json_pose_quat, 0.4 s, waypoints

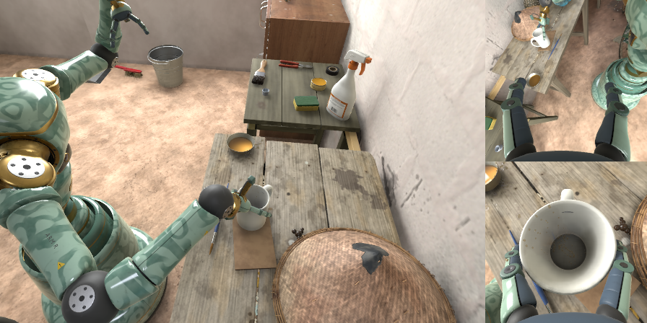R 520 -274 80, 59 32 -74, 49 -87 1, 83, tips 0 -53 94, 0 53 95. L 343 181 315, 6 -81 -59, -94 15 -30, 83, tips 0 50 96, 0 -49 97. Camera 342 -634 655, 26 63 -73, 93 -36 3
{"right": {"position": [0.520, -0.274, 0.080], "rotation": [0.088, -0.903, -0.235, -0.349], "gripper": 0.083, "thumb": [0.000, -0.053, 0.094], "index": [0.000, 0.053, 0.095]}, "left": {"position": [0.343, 0.181, 0.315], "rotation": [0.243, 0.528, -0.717, 0.385], "gripper": 0.083, "thumb": [0.000, 0.050, 0.096], "index": [0.000, -0.049, 0.097]}}

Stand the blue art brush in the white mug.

{"right": {"position": [0.501, -0.285, 0.106], "thumb": [0.000, -0.054, 0.094], "index": [0.000, 0.054, 0.095]}}
